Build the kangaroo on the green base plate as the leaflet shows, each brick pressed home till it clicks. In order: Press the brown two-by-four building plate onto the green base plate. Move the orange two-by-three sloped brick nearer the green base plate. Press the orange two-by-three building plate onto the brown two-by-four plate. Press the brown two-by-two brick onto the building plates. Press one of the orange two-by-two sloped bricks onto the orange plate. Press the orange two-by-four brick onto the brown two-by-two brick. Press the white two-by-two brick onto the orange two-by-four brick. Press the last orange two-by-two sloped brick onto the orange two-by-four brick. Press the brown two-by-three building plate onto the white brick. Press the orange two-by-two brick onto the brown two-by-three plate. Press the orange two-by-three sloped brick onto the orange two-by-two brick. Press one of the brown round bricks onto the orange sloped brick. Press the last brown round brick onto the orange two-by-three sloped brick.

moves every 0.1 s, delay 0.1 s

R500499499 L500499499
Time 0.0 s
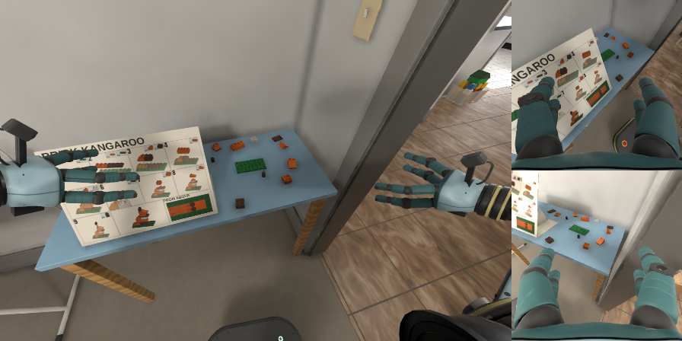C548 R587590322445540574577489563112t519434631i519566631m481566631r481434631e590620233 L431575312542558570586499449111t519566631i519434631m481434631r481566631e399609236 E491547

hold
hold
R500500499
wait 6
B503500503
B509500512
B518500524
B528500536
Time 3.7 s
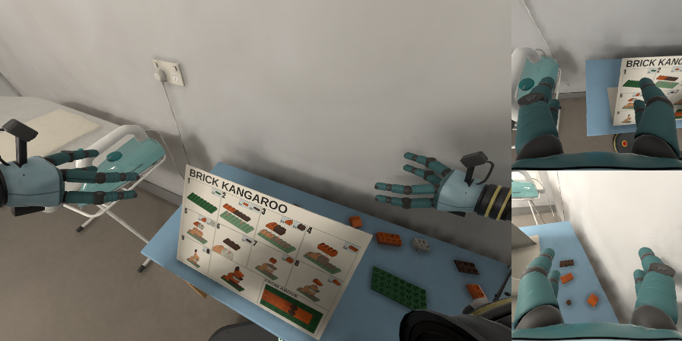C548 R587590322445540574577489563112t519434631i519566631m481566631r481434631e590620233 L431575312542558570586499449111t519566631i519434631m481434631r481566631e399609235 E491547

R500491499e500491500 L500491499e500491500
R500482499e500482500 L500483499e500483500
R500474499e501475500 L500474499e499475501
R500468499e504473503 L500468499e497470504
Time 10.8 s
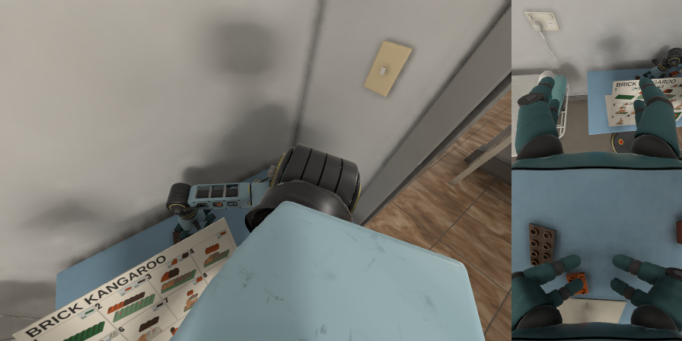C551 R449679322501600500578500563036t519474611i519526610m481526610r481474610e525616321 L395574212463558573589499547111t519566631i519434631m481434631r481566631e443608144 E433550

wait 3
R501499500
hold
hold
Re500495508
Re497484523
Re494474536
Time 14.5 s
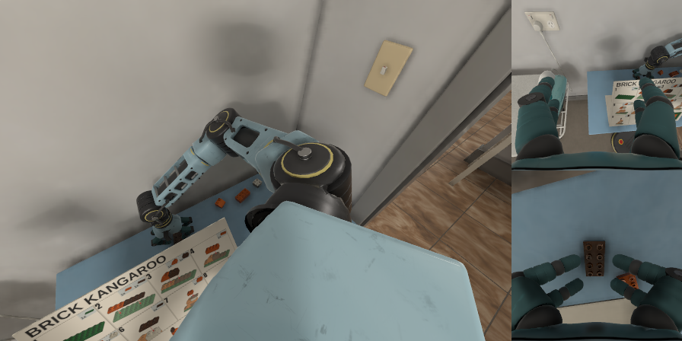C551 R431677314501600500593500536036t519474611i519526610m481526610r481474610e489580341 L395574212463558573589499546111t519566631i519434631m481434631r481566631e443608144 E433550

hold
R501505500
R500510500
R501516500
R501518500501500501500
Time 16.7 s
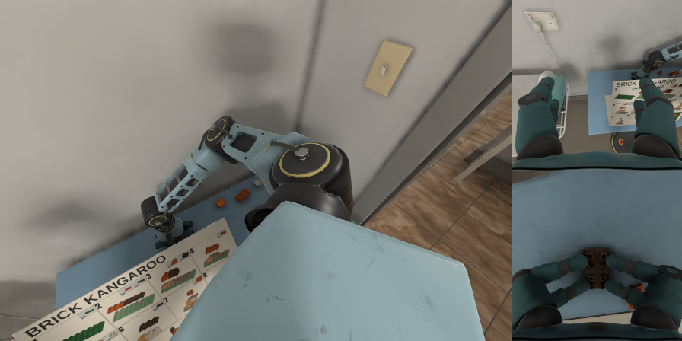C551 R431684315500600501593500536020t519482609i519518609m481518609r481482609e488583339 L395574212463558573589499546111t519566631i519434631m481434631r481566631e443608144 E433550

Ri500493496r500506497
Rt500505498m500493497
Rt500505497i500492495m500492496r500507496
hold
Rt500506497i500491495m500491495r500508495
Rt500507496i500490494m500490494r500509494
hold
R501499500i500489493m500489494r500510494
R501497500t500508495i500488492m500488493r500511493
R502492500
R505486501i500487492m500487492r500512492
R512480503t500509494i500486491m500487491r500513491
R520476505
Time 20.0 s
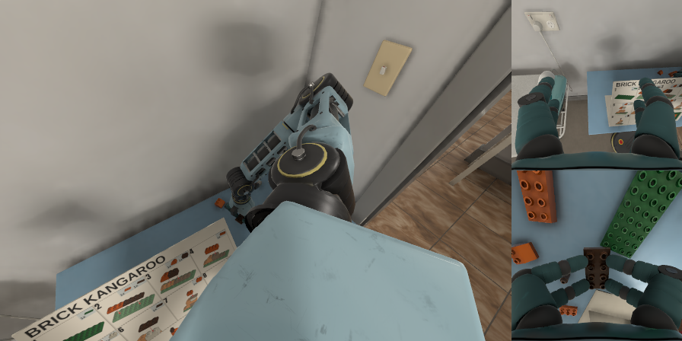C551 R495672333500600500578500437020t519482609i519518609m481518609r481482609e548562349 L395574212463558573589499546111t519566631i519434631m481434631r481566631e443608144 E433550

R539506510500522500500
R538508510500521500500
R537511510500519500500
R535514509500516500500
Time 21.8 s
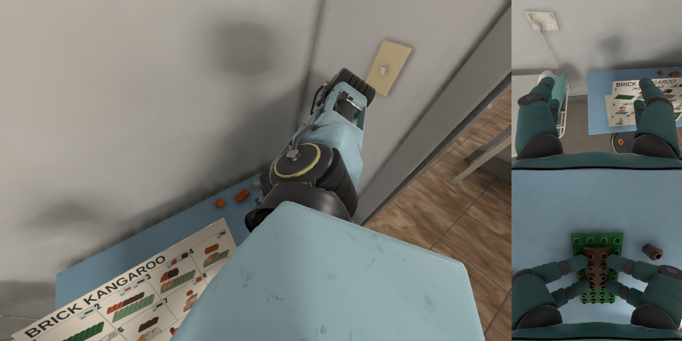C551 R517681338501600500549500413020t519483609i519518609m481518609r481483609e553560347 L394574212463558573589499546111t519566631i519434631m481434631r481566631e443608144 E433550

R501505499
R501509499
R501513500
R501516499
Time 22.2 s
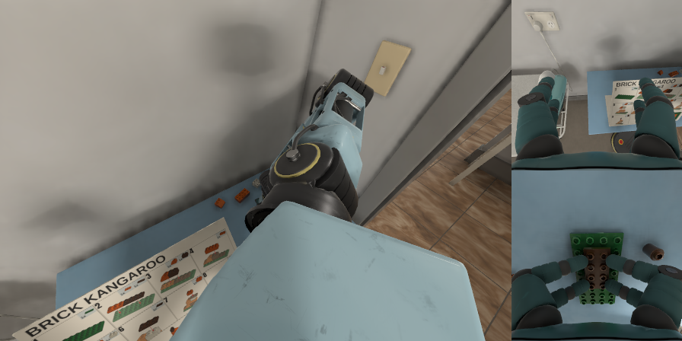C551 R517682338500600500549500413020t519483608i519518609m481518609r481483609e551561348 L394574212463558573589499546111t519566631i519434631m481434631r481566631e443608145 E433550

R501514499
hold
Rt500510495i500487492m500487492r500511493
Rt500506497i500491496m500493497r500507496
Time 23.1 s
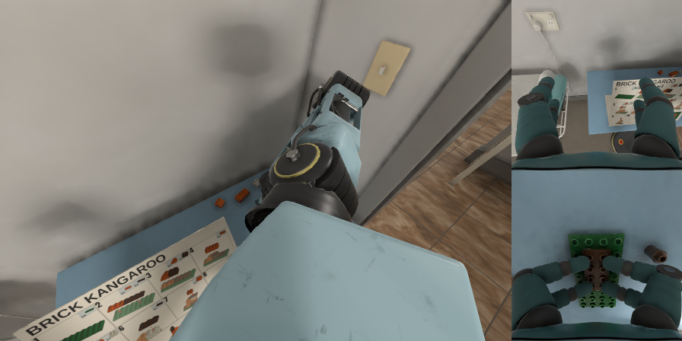C551 R517683338501600501549500413014t519485607i519515606m481514605r481487605e551561348 L394574212463558573589499546111t519566631i519434631m481434631r481566631e443608144 E433550

Rt500495500i500505500m500505500r500495500
R501500499t500489503i500511504m500511504r500487504
Rt500488504i500512505m500514505r500486505
Rt500489504i500507504m500508504r500486505
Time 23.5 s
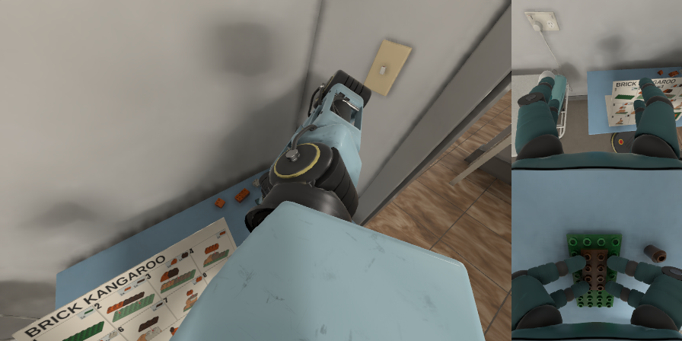C551 R517683338501600501549501413032t519476609i519523608m481523608r481480606e551561348 L394574212463558573589499546111t519566631i519434631m481434631r481566631e442608144 E433550

Rt500493503m500504502r500487505
Rt500494502m500501501r500487506
Rm500501501r500487506
R501503500500500500500r500487506
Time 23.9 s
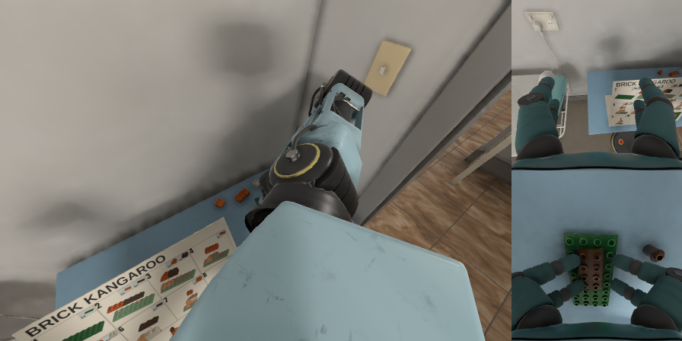C551 R517682338500600501549501413037t519473611i519526610m481526610r481476608e552560348 L394574212463558573589499546111t519566631i519434631m481434631r481566631e442608144 E433550

Rr500487506
Rr500487506
Rt500496500r500486506
R500503501
R500498501t500497499r500486506
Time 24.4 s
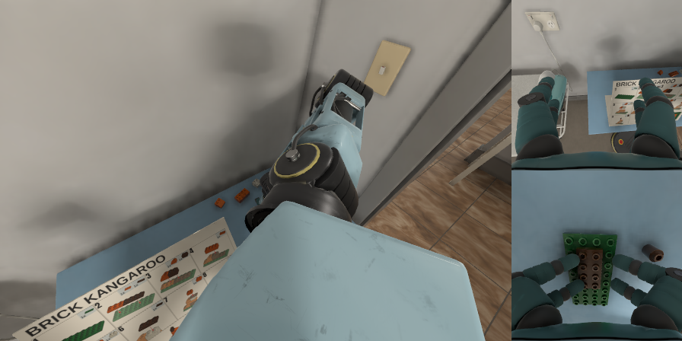C551 R517682338499600502549502413037t519472612i519526610m481526610r481475609e552560348 L394574212463558573589499546111t519566631i519434631m481434631r481566631e442608145 E433550

R500492501r500485506
R501480501t500500499
R501468499t500500499r500500498
R501461498t500500499r500505495
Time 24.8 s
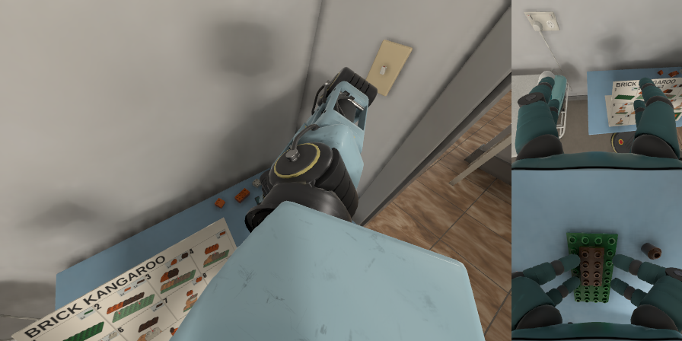C551 R517678337500600501549501413036t519473611i519526610m481526610r481468616e557556344 L395574212463558573589499546111t519566631i519434631m481434631r481566631e443608143 E433550

R501460498
R501467499r500503497
R501477500r500501499
R500487500
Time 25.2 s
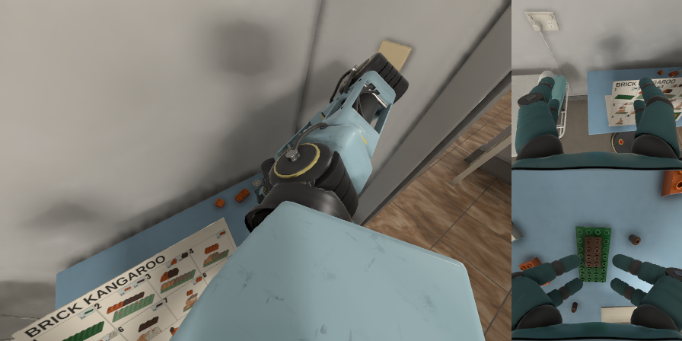C551 R517665338500600502549501413036t519474610i519526610m481526610r481474611e563549340 L394574212463558573589499546111t519566631i519434631m481434631r481566631e442608144 E433550

hold
hold
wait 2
R501500499
hold
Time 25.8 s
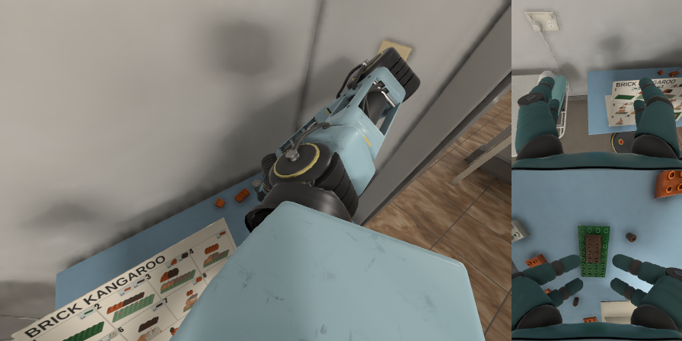C551 R517663337500600501549501413036t519474610i519526610m481526610r481474611e564548339 L394574212463558573589499546111t519566631i519434631m481434631r481566631e442608144 E433550

hold
R501500499
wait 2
R499500498
R496501495498499502500
R489502488494498504500
R480502480490496507500
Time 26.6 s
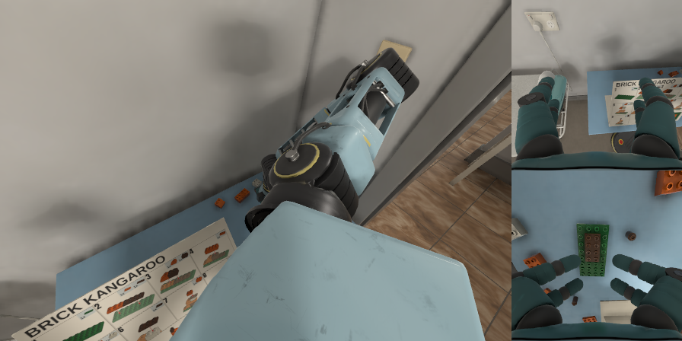C551 R515664336499600499550500413036t519474610i519526610m481526610r481474611e564549340 L394574212463558573589499546111t519566631i519434631m481434631r481566631e442608144 E433550

R469501473487493511500e494509506
R459500466484492516500e493512507
R449496462482491521500e490515508
R439491460481491526500
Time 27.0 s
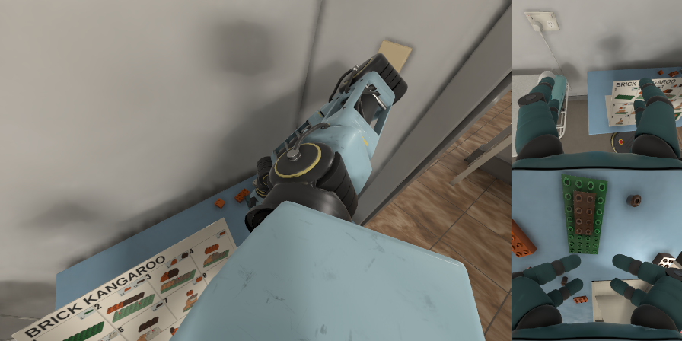C551 R502664324483597480558494419036t519474610i519526610m481526610r481474611e561553342 L394574212463558573589499546111t519566631i519434631m481434631r481566631e443608144 E433550

R430485462483493530500
R423479468486495533500
R418475477491499535500
R417474488496503535500
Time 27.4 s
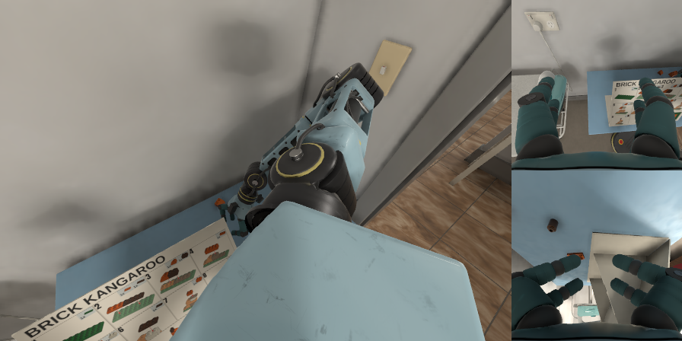C551 R475657313453580462565502424036t519474610i519526610m481526610r481474611e553558347 L394574212463558573589499547111t519566631i519434631m481434631r481566631e443608144 E433550

R419476499503508532500
R425481511510511526500
R434488520516514519500
R447498528522515509500
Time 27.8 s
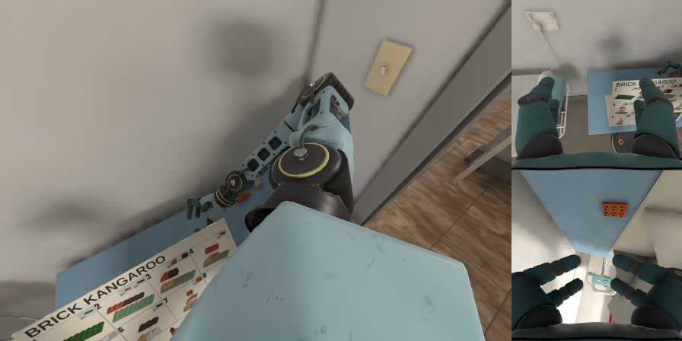C551 R448650315426562473552528419036t519474610i519526610m481526610r481474611e541565351 L395574212463558573589499547111t519566631i519434631m481434631r481566631e443608144 E433550

R462509532526515499500e459509507
R477518531528512488500e461508505
R492525527528508479500e460507503
R506529520527503471500e459505501
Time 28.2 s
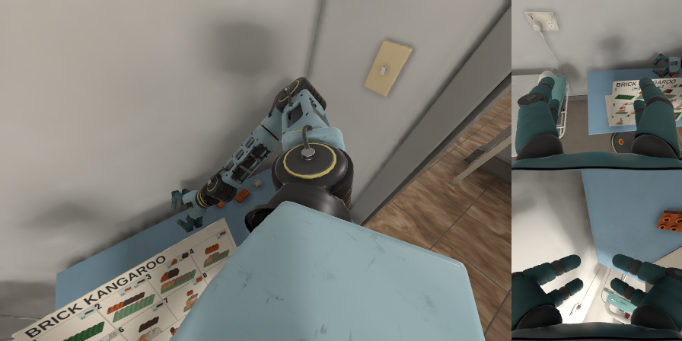C551 R438655327430571504544549425036t519474610i519526610m481526610r481474611e528568353 L395574212463558573588499547111t519566631i519434631m481434631r481566631e443608144 E433550

R518528512524498465500e460502500
R527524505520494461500e460500498
R533519499516490460500e464499497
R536512495512487460500e467498496
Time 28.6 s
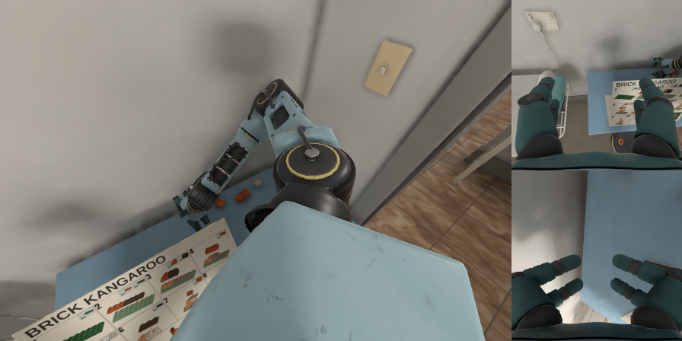C551 R446665330463590522568542440036t519474610i519526610m481526610r481474611e515568353 L395574212463558573588499547111t519566631i519434631m481434631r481566631e443608144 E433550

R536506492507486463500
R534502490504487466500
R529498490502489471500
R524497491500490477500
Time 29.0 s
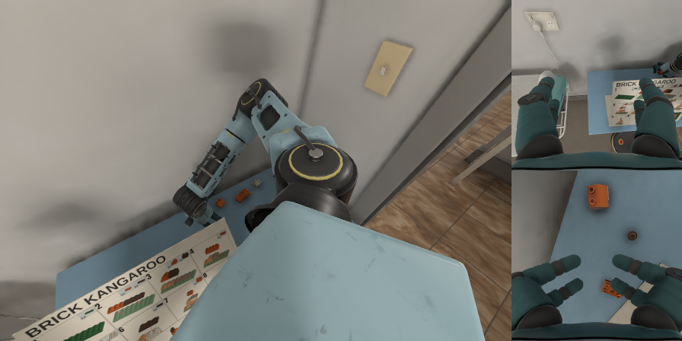C551 R458667327497597526588514455036t519474610i519526610m481526610r481474611e507567351 L395574212463558573588499547111t519566631i519434631m481434631r481566631e443608144 E433550

R517496493499493483500
R511497496499496490500
R505499498500498495500
hold
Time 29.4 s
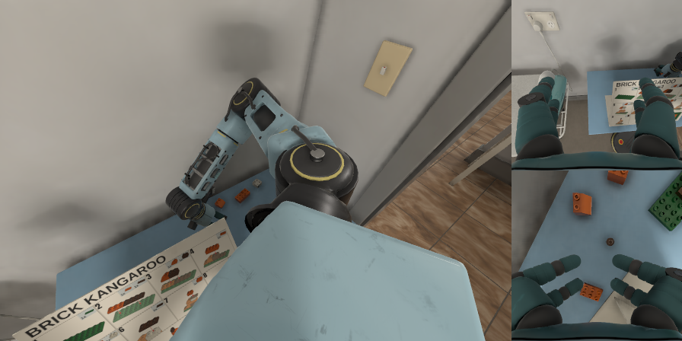C551 R463666326510596525592500461036t519474610i519526610m481526610r481474611e504566351 L395574212463558573589499546111t519566631i519434631m481434631r481566631e443608144 E433550

hold
hold
R499500497498503501500
R495501492496506502500
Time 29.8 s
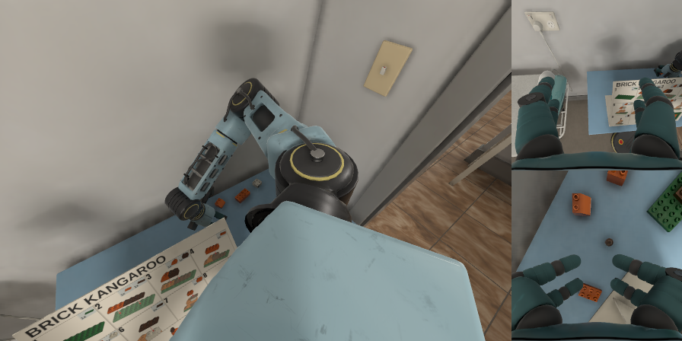C551 R462666325511596525592500460036t519474610i519526610m481526610r481474611e504567351 L395574212463558573589499546111t519566631i519434631m481434631r481566631e443608144 E433550

R488503484493512504500
R481506477489516506500
R477508471487520508500
R477510470487521509500
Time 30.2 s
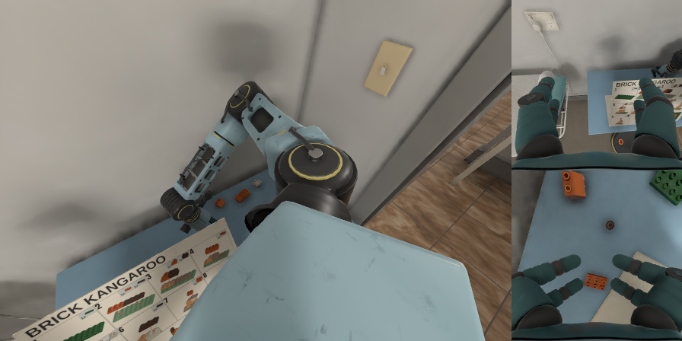C551 R457668318508599512584500445036t519474610i519526610m481526610r481474611e502569350 L395574212463558573589499547111t519566631i519434631m481434631r481566631e443608144 E433550

R481516475489518509500
R487522483492513507500
R493523491495508505500
R497519496
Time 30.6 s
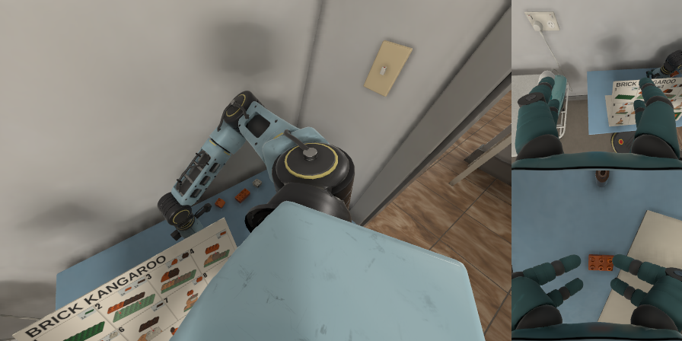C551 R451675311502600501572499431036t519474610i519526610m481526610r481474611e499574348 L395574212463558573589499546111t519566631i519434631m481434631r481566631e443608144 E433550

R500511498
hold
hold
R501500500
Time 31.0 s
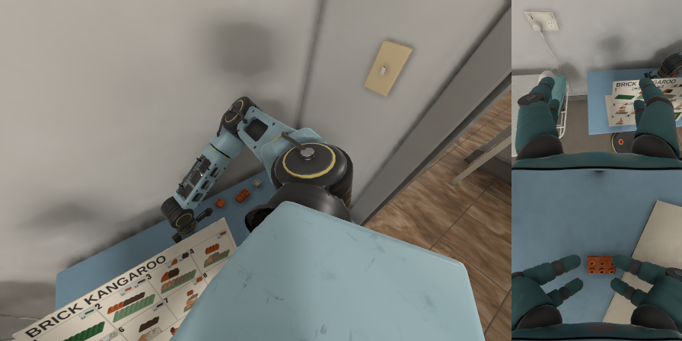C551 R451677311500600500572500430036t519474610i519526610m481526610r481474611e499576347 L395574212463558573589499546111t519566631i519434631m481434631r481566631e443608144 E433550

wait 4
R500499500
hold
hold
hold
Re511512500
Re520521500
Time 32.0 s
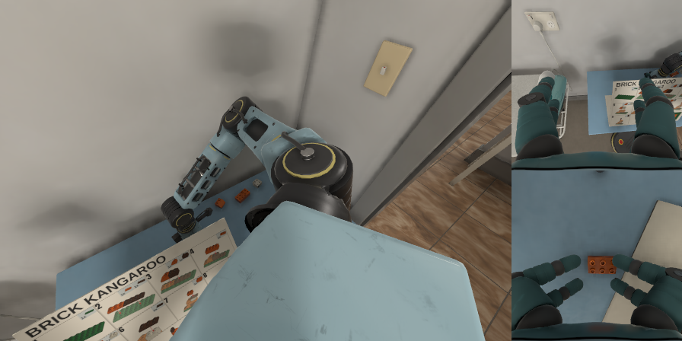C551 R450677311500600500572500430036t519474610i519526610m481526610r481474611e500576347 L395574212463558573589499546111t519566631i519434631m481434631r481566631e443608144 E433550

R502500501e525528498
Re524528496
Re523527494
Re523527492
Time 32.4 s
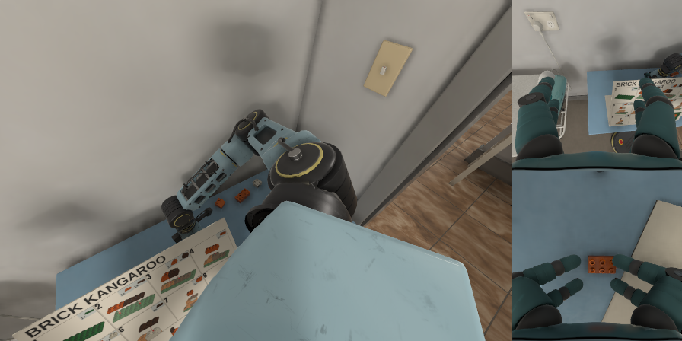C551 R450677311501600500572500430036t519474610i519526610m481526610r481474611e508586346 L395574212463558573589499546111t519566631i519434631m481434631r481566631e443608144 E433550

Re521528489
Re521528487
Re517524487
hold
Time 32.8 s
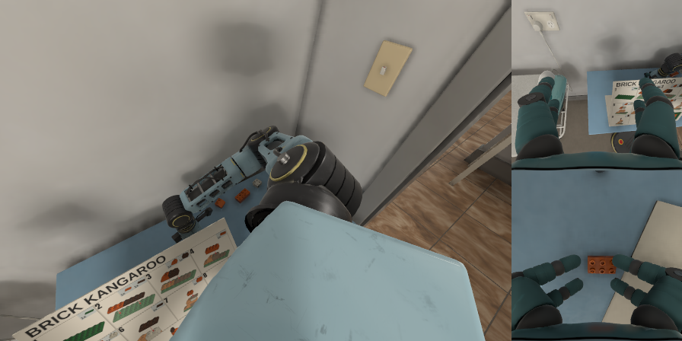C551 R450677311501600500572499430036t519474610i519526610m481526610r481474611e515595342 L395574212463558573589499546111t519566631i519434631m481434631r481566631e443608144 E433550

hold
hold
hold
R501493500
R503486501500501500500
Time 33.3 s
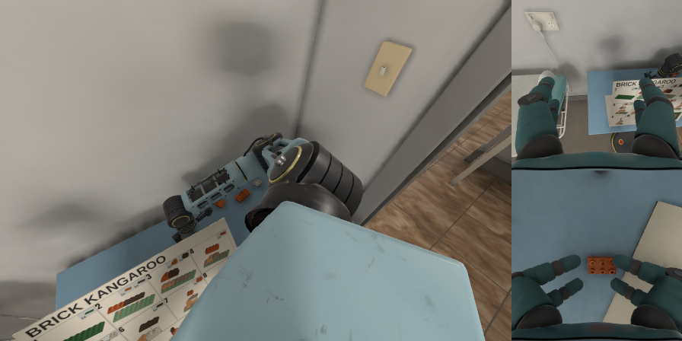C551 R451677311500600500572500430036t519474610i519526610m481526610r481474611e516597341 L395574212463558573589499546111t519566631i519434631m481434631r481566631e443608144 E433550

R508475505500508500500
R516469511500516500500
R526471519500526500500
R536479527500534500500
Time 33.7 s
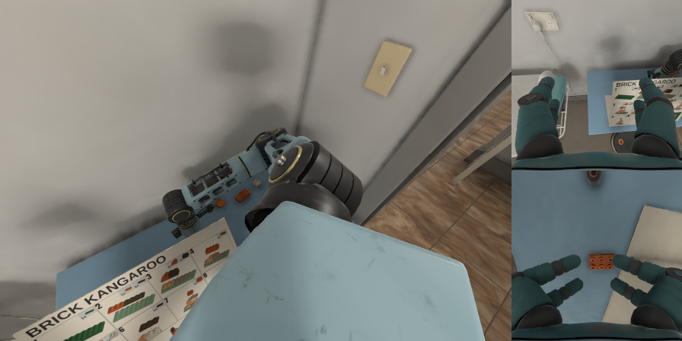C551 R454669313500600500563500422036t519474610i519526610m481526610r481474611e522591345 L395574212463558573589499546111t519566631i519434631m481434631r481566631e443608144 E433550

R543489533500539500500
R547496536500541500500
R549501537500542500500
R549504537500542500500
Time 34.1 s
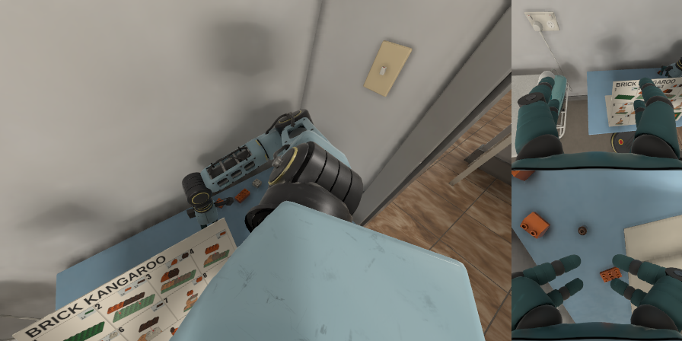C551 R468665325499600500521501402036t519474610i519526610m481526610r481474611e536578349 L395574212463558573589499546111t519566631i519434631m481434631r481566631e443608144 E433550

R549505537500542500500
R549506537499541500500
R549506537500541500500
R549506537500541500500
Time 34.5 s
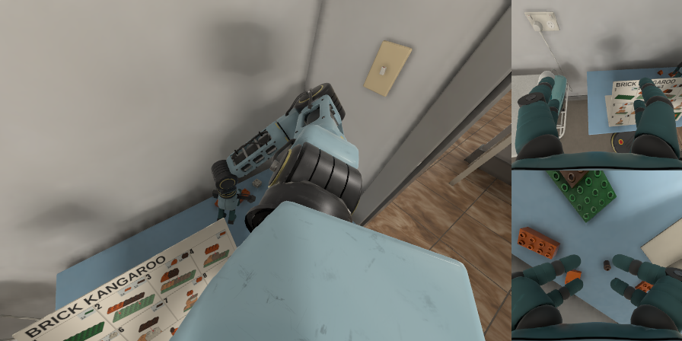C551 R485668338499600500471500404036t519474610i519526610m481526610r481474611e545563350 L395574212463558573589499546111t519566631i519434631m481434631r481566631e443608144 E433550

R549505537500541500500
R549505537500541500500
R549505537500541499500
R548506537500541500500
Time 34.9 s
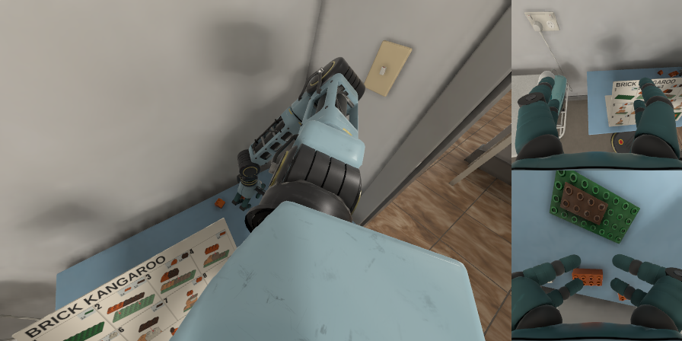C551 R502670351499600500428500430036t519474610i519526610m481526610r481474611e548552349 L395574212463558573589499546111t519566631i519434631m481434631r481566631e443608144 E433550

R548506537500541500500
R549506537501541500500
R549505537501541500500
R549505537501542500500
